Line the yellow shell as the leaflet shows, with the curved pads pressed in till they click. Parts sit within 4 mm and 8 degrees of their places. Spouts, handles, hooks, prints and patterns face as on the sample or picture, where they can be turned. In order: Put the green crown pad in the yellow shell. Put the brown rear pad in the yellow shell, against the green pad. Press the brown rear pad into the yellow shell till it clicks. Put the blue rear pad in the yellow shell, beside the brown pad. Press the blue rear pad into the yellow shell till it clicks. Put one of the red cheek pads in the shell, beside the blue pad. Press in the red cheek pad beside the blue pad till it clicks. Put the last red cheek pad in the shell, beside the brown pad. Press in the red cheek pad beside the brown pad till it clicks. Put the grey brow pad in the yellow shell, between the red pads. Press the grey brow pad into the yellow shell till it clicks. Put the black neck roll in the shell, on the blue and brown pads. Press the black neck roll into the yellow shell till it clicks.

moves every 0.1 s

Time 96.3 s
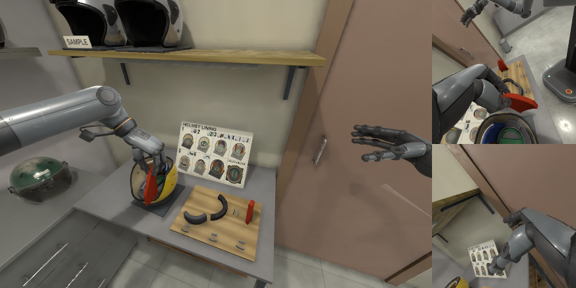C534 R596559335413524544543490590096t517487622i529606623m506607625r482607621e605612229 L448589343496600493400497508006t516468624i524446625m506445625r486457556e385541274

L472502519502505499500t503485496i499509497m500506497
L480509526504508497500t502486496m500505497
R500501500 L490516530505511494500
L498520530505512492500t502487496i499508497m500504498e516515524
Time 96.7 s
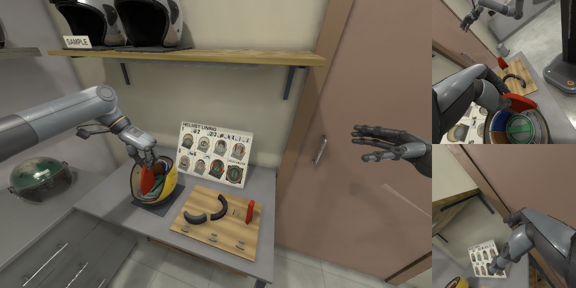C534 R596559335413524544543490590096t517487622i529606623m506607625r482607621e605612228 L441594354503600499402503521006t516468624i524446626m506445624r486457556e388546279

L504521525504511492500t503485496i499509497m500505498
L507518519503509493500t503483495i499510496m500506497
L508514512502506495500t503485495i499509496
R500499500 L506509505501503497500t502487497i499508497m500505498
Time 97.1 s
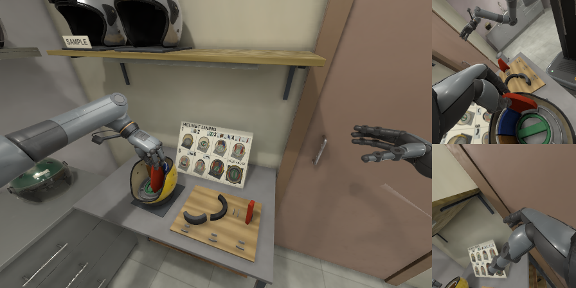C534 R596559335413524544543490590096t517487622i529606623m506607625r482607621e605612228 L444601361513599501406512533006t517468624i524446625m506445625r486457556e394552287

L503506502t502487496
L500505500501500499500
L500504500
L500503500
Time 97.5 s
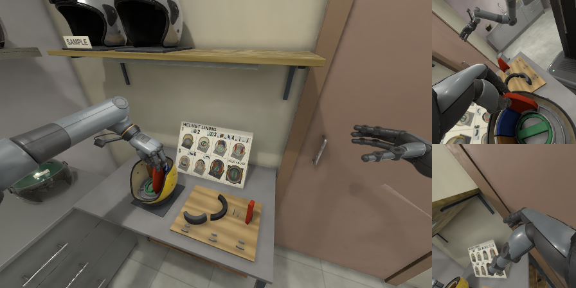C534 R596559335413524544543490590096t517487622i529606623m506607625r482607621e605612228 L445603362514599502407513533007t516468624i524446626m506445625r486457556e395553288

L500502500
L501502500
hold
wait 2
L501500500
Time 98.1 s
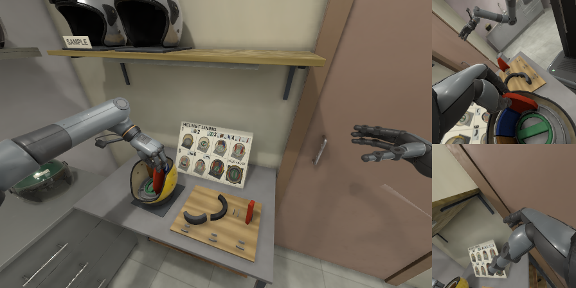C534 R596559335413524544543490590096t517487622i529606623m506607625r482607621e605612228 L445604362514599502407513533007t516468624i524446626m506445625r486457556e395554288

L502501501499499500500
L502502503
L503503504499499500500
L503502503
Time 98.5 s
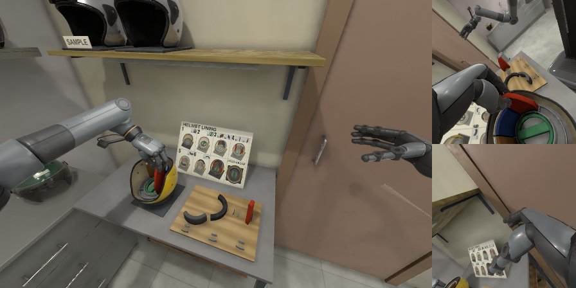C534 R596559335413524544543490590096t517487622i529606623m506607625r482607621e605612228 L446605363514599501406513532007t516468624i524446626m506445625r486457556e396555289

L502502502500499500500
R500500499 L501503501
L501505500500499500500
L500505499
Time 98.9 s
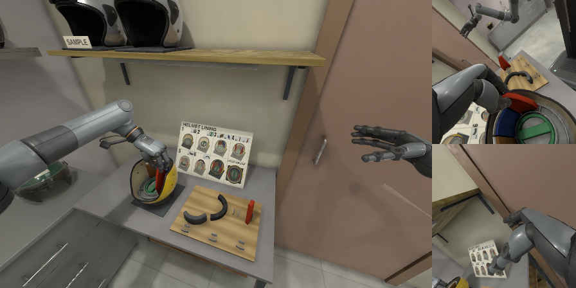C534 R596559335413524544543490590096t517487622i529606623m506607625r482607621e605612228 L447607364514599501406513530007t516468624i524446626m506445625r486457556e397555290

L500505499500501500500
L499503498500504500500
L499501498500506500500
L499502499499504501500
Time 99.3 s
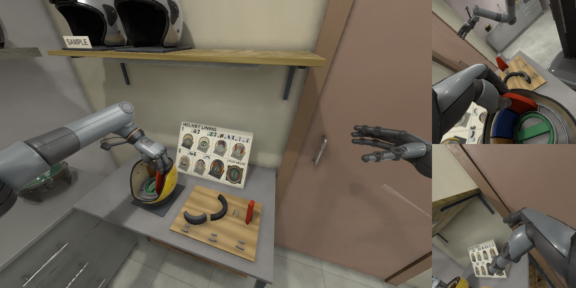C534 R596559335413524544543490590096t517487622i529606623m506607625r482607621e605612228 L447608363514599500407513534007t516468624i524446626m506445625r486457556e397556291

L501503501498501502500
L503503504497499503500
L504503507496498503500
L505503507495498503500
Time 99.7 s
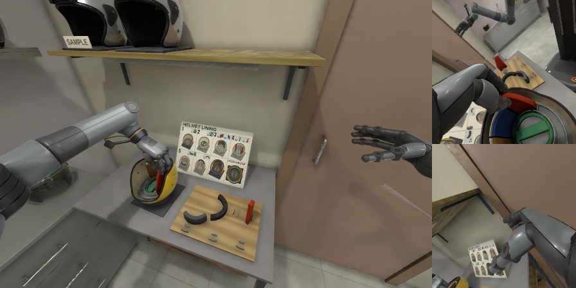C534 R596559335413524544543490590096t517487622i529606623m506607625r482607621e605612228 L447609365511599496407512534007t516468624i524446626m506445625r486457556e401557294

L504502506495498503500
L502500503497499502500
Lt503486496i499509497
Li499508497
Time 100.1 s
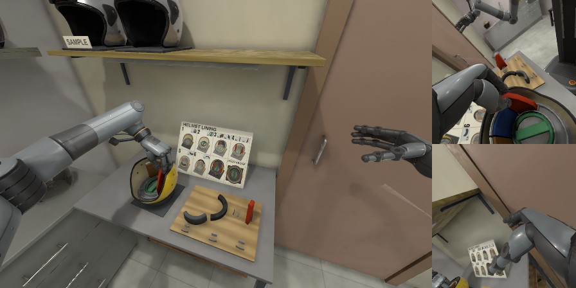C534 R596559335413524544543490590096t517487622i529606623m506607625r482607621e605612228 L448610366508599491406511532006t516469624i524446626m506445625r486457556e405557296

hold
Lt502490497i500506497m500503498
Lt501496499i500502499m500501499
Lt500501500i500499500m500499500
Lt500501500i500499500m500498500
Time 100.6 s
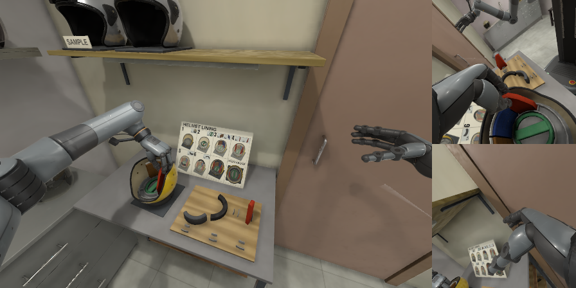C534 R596559335413524544543490590096t517487622i529606623m506607625r482607621e605612228 L448610366508599491406510532009t517470624i524445625m506445624r486457556e405557296

Lt500501500i500498500m500497500
Lt500502500i500497500m500496501
Lt500505500i501493500m500491501r500501502
Lt500505499i501491499m500489501r500501505
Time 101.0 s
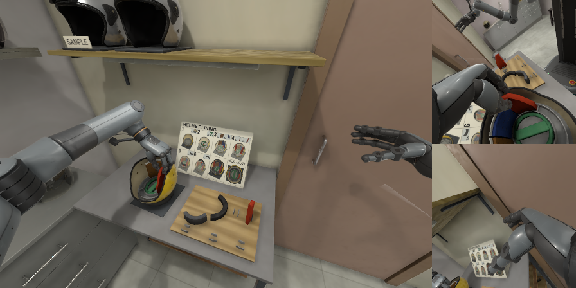C534 R596559335413524544543490590096t517487622i529606623m506607625r482607621e605612228 L448610366508599491406510532015t516474624i524442625m506443623r487458557e405557296

Lt500503499m500487501r500503506
Lt500498500i501492500m500488502r500502506
Lt500496500m500489503r500501505
L503498499t500495500i501494501m500489503r500500504
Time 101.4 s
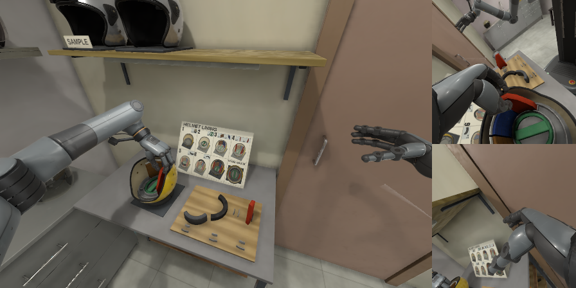C534 R596559335413524544543490590096t517487622i529606623m506607625r482607621e605612228 L448610366508599491406510532018t516473624i525438623m506439622r487460564e405557296

L504496499i501494502m500488504e501495501
L504494499501502500500r500500502
L501495498502503500500
L498494498503505499500i500502500m500502500
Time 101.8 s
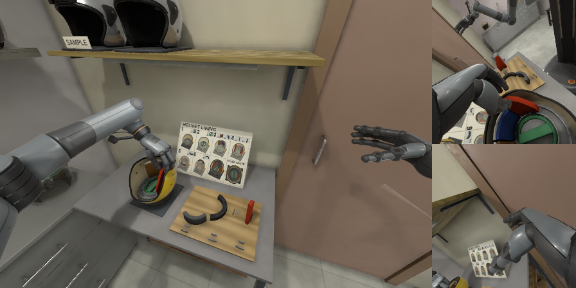C534 R596559335413524544543490590096t517487622i529606623m506607625r482607621e604612228 L448607365508599493407510535025t517471623i525432625m506428626r487460567e404555296

L497495498503505499500i500503499m500507499
R499499500 L498498499502503500500i500503499m500508498
R499500501 L499499499m500505499
Li500501500
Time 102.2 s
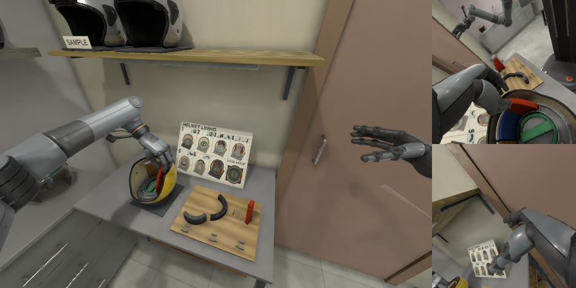C534 R595559335413524544543490590096t517487622i529606623m506607625r482607621e605612228 L447606365508600495409509539019t517471623i525435624m506435624r487460567e404555296

R500500500 L500500500
hold
hold
L501500500
hold
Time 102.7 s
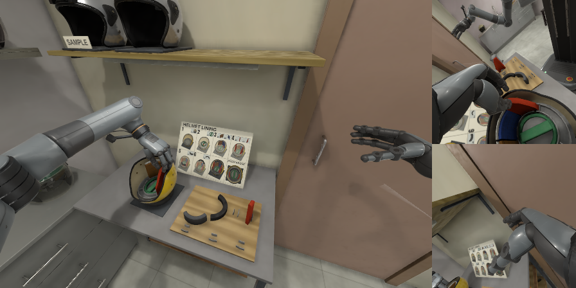C534 R595559335413524544543490590096t517487622i529606623m506607625r482607621e605612228 L447606365508600495408509539019t517471623i525436624m506436624r487460567e404555296

hold
R501500499 L501500500
hold
hold
L499500501t500496500i500504500m500505500
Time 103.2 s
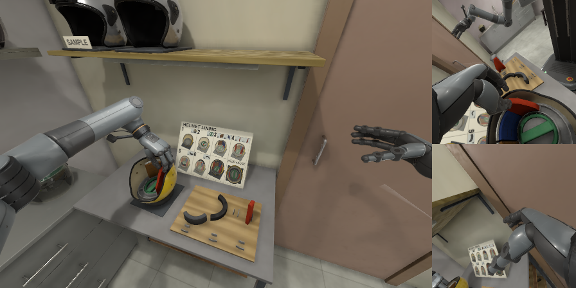C534 R596559335413524544543490590096t517487622i529606623m506607625r482607621e605612228 L448606365508600495408509539019t517471623i525436624m506436624r487460567e404555296

L497500503500500499500
L497500504t500496500i500505500m500505500
L497500504t500496500i500505500m500505500
L497499503t500496500i500505500m500505500
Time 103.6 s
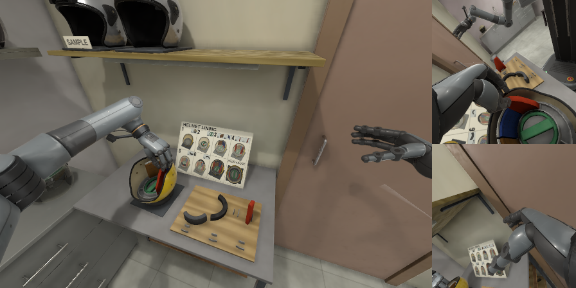C534 R596559335413524544543490590096t517487622i529606623m506607625r482607621e605612228 L447607366509599495409510539010t517467623i525440625m506441625r487460567e406555297

L499499501501500500500t500496500i500505500m500505500
L500501499t500496500i500505500m500505500
L501504498t500496500i500505500m500504500
L501505497t500496500m500503500
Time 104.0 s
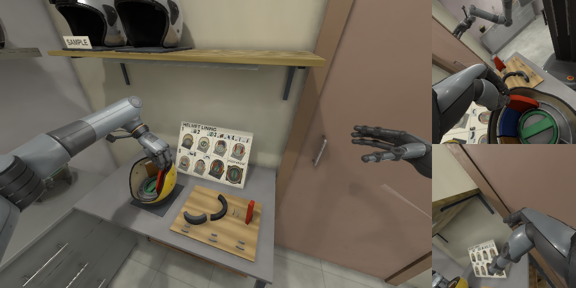C534 R596559335413524544543490590096t517487622i529606623m506607625r482607621e605612228 L447607367509599496409510539000t517462624i524447625m506447625r487460567e405555296

L501505497t500496500m500501500
L500507497t501494498i500503499m500504498r500500499
L499509498t501494497m500505497r500499498
R499500501 L498511498t502493497i500504498m500506497r500500497
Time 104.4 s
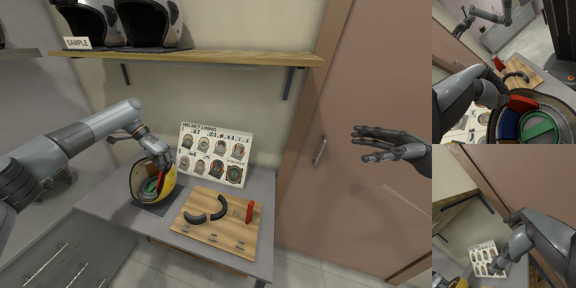C534 R596559335413524544543490590096t517487622i529606623m506607625r482607621e604612229 L447607366509599496409510539000t516460623i524448625m506446626r487460566e404556296

L497513499i500504498m500507497
L498514499t502491497i500504498m500507497r500500498
L499516499
L499518500t502489496i500505498m500508496r500499498
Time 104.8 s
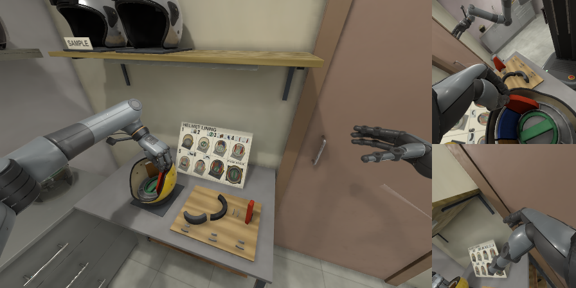C534 R596559335413524544543490590096t517487622i529606623m506607625r482607621e604613229 L447608366510599497409510539000t516460623i524449624m506446625r487460563e403556296

L499521500
L498523499t503487496i499506498m500509496
L498525499
L497527499t503485495i499507497m500511495r500500499
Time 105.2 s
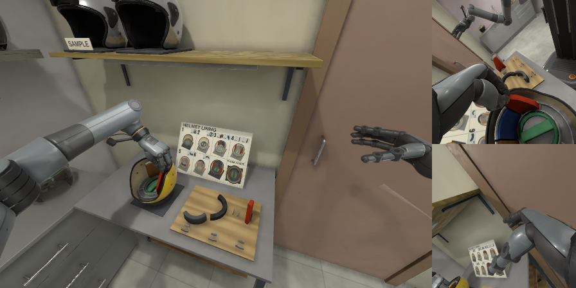C534 R596559335413523544543490590096t517487622i529606623m506607625r482607621e604613230 L447608367510599498409510539000t515460622i524449624m506445625r487459562e403557297

L498503503498500500500
Lt504484494i499508497r500500499
Lt504483494i499508497m500512494r500500499
Lt503486495m500512494
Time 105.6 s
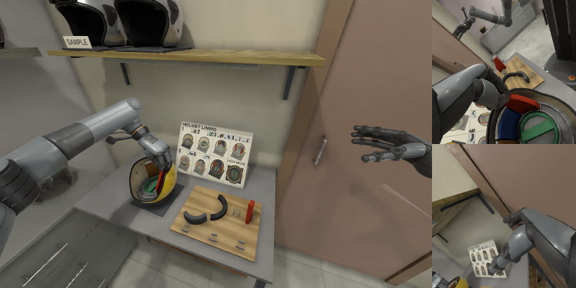C534 R596559335413524544543490590096t517487622i529606623m506607625r482607621e605612229 L447607366510599497409511539000t516458622i524449624m506445626r487459561e403556295

Lt503485494
Lt503484493i499508496m500513493
L499504500499500501500t503487494i500505497m500510494
L499501500t502501499i501494500m500499497r500500502
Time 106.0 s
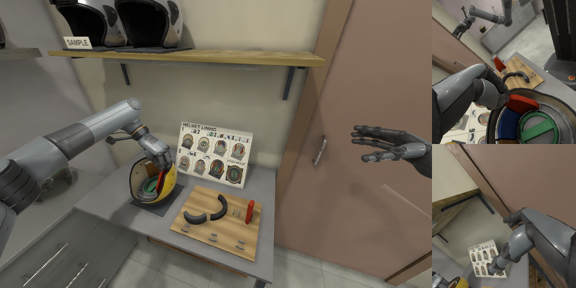C534 R596559335413524544543490590096t517487622i529606623m506607625r482607621e605612229 L447607366510599497409511539000t516458622i524450624m506445626r487459560e403556296

L501497499499499501500t501517501i502482501m500484500r500501505
L503491497t501523502i502478501m500486500r500500506
L509487492t500520502m500483501r500501504
L516487488500501501500m500492499r500500502
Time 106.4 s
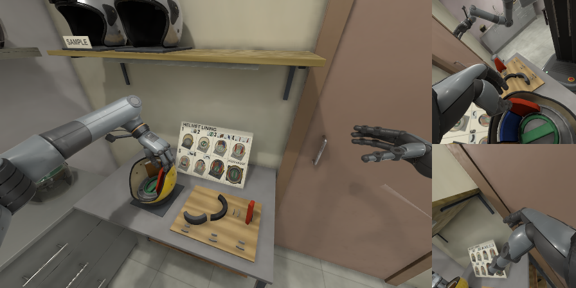C534 R596559335413524544543490590096t517487622i529606623m506607625r482607621e605612228 L448605365509600496408510538025t517474623i525432625m506432625r487460565e402555294

L524492485500502501500e495493497
L532499483500502501500e496496496
L537504481500502500500e498499500
L540507481500503500500
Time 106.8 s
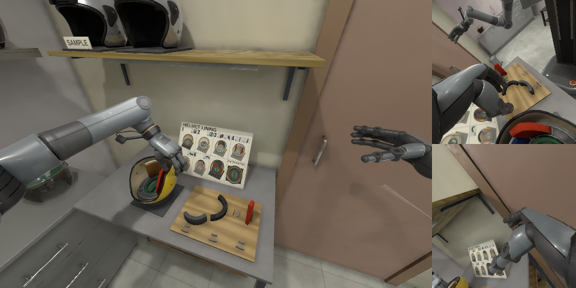C534 R596560335413524544543490590096t517487622i529606623m506607625r482607621e605612228 L460603358507600496409508541037t516480624i526426625m506426624r487460566e400553293

L540508482500503500500
L542509484500503500500
L542509485499503500500
L543508485499504500500e515503511
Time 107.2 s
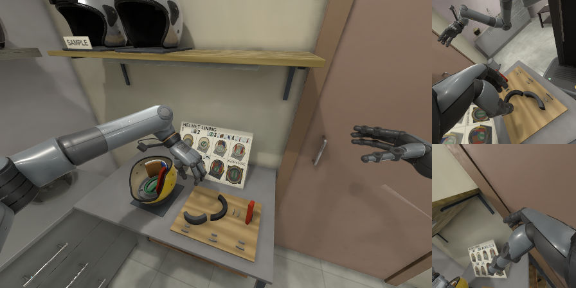C534 R596559335413524544543490590096t517487622i529606623m506607625r482607621e605612228 L480607349506600495411508546037t516480624i526426625m506426624r487460567e404556296

L543507487500503500500e517501511
L543507488500503500500e518503511
L543506488500503500500e522502512
L544507489500503500500
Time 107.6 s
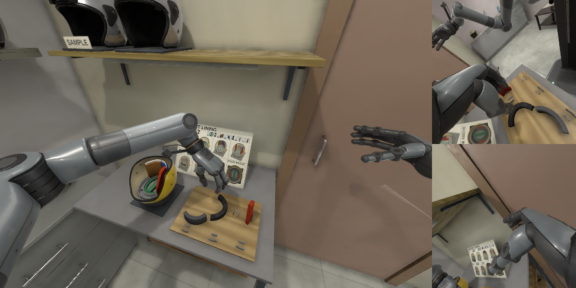C534 R596559335413524544543490590096t517487622i529606623m506607625r482607621e605613228 L497610344506600494413508549037t516480624i526426625m506426624r487460567e413556301

R500500500 L544507491501503499500
L544508491500503500500
L542509492500502500500e532504510
L540511492501502500500e531504508
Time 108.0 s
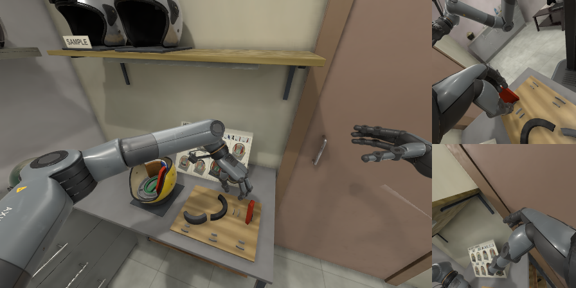C534 R596560335413524544543490590096t517487622i529606623m506607625r482607621e605612228 L518614339505600494416507553037t516480624i526426625m506426624r487460567e427559306

L535512493501502500500e528503506
L528513494
L520510497500501500500
L512507498
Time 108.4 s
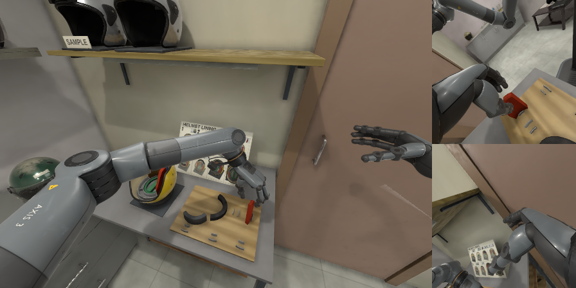C534 R596559335413524544543490590096t517487622i529606623m506607625r482607621e604612228 L530618337504600494417507555037t516480624i526426625m506426624r487460567e437560308

L505505499501501500500
hold
L500500500
L500500500
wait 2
L500501499t500493500i500505500m500504500
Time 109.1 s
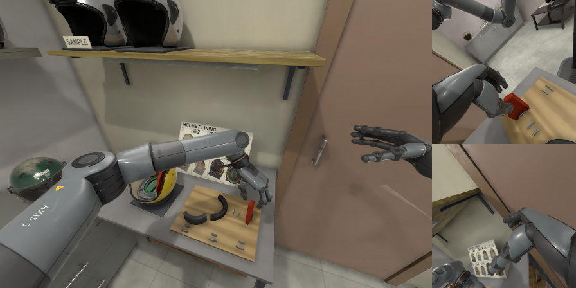C534 R596559335413524544543490590096t517487622i529606623m506607625r482607621e605612228 L532620337504600495418506556037t516480624i526426625m506426624r487460567e439561308

L501504499500499499500
L501507500501499499500i500505500m500504500
L500508500t500495500i500505500m500504500
L500507500t500496500i500505500m500504500
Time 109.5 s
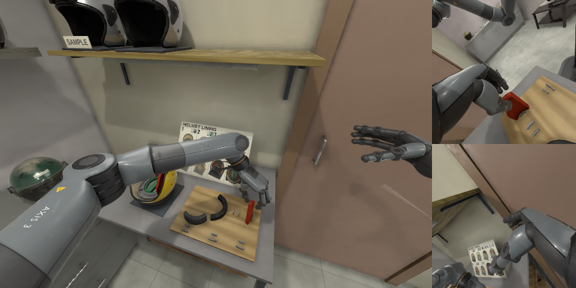C534 R596559335413524544543490590096t517487622i529606623m506607625r482607621e605612228 L533622337505600496417507556025t516473624i525432625m506431624r487460567e439563308

L500505500t500496500i500505500m500504500
Lt500495500i500505500m500504500
L500501500t500495500i500505500m500504500
Lt500495500i500505500m500504500
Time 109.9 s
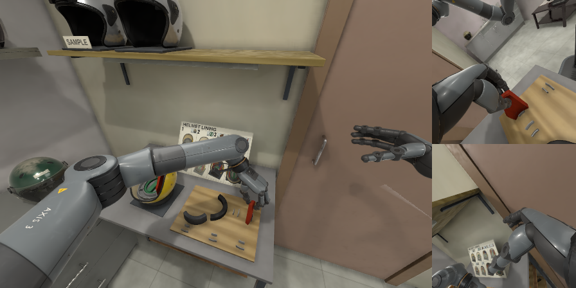C534 R596559335413524544543490590096t517487622i529606623m506607625r482607621e605612228 L533624337505600496417507556014t516468624i525438625m506436624r487460567e439563308

Lt500495500i499505500m500504500
Lt501500500i500501500m500505500
hold
Lt501496499i500503499m500500499
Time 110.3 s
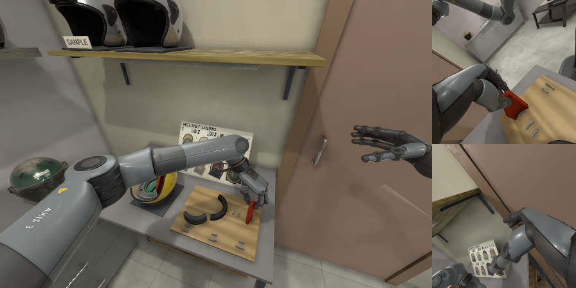C534 R596559335413524544543490590096t517487622i529606623m506607625r482607621e605612228 L533624337505600496417507556011t517468624i525440625m506440625r487460567e439563308

L500500500t500489497i500506498m500501499r500500499
Lt501483495i499509497m500503498r500500497
L500498500t502482494i499510497m500507498
L499495500500499500500m500507497r500500497
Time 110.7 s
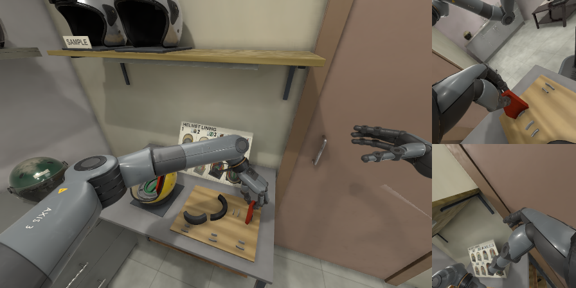C534 R596559335413524544543490590096t517487622i529606623m506607625r482607621e605612228 L533623337505600496417507556008t516464624i525441625m506439624r487460564e439563308

L496491500500497500500r500500497
L492489500501495500500r500500497
L484487501501490500500r500500497
L476486502500484501500e465484494
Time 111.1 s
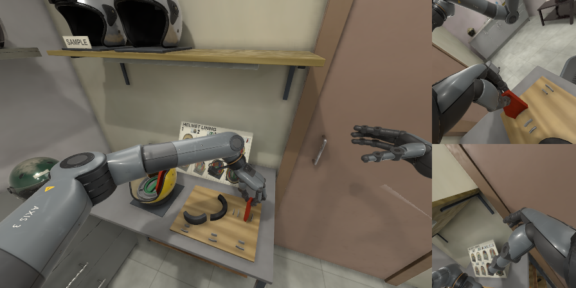C534 R596559335413524544543490590096t517487622i529606623m506607625r482607621e604612228 L529619337505600497412506548007t516464623i524442625m506440624r487460561e432560307

L468486503501479501500r500499497e456478490
L463487503501476501500
L462487502500474502500
L463488502500475502500r500499498
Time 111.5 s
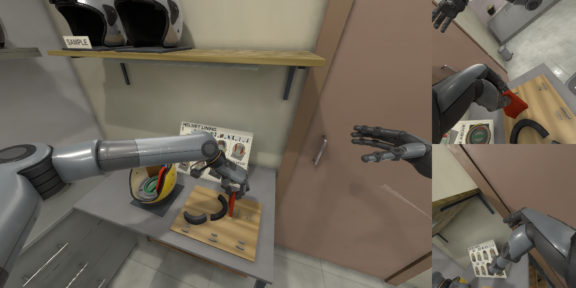C534 R596559335413524544543490590096t517487622i529606623m506607625r482607621e605612228 L514613338503600500401503515007t516464623i524442625m506440624r487459558e413551301

L467488503500477502500
L470489503500479501500e474479480
L476492502500484501500
L483494501500489501500
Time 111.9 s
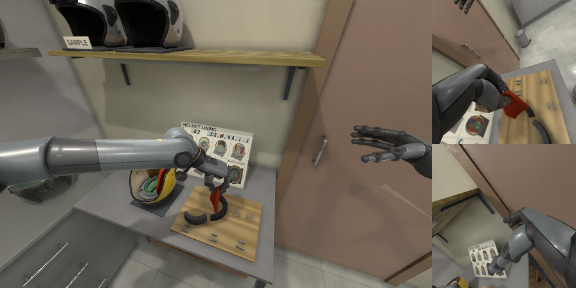C534 R596560335413524544543490590096t517487622i529606623m506607625r482607621e605612228 L501609340501600501401501484007t516464623i524442625m506440624r487458556e401543292

L492498501
hold
hold
hold
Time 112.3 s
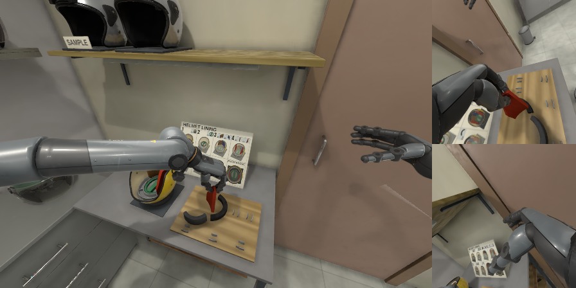C534 R596560335413524544543490590096t517487622i529606623m506607625r482607621e604612228 L499609340501600501402501480007t516464623i524442625m506440624r487458556e399542291

L495498500500497500500
L489497501500493501500
L481494502500487501500
L473492503500482501500
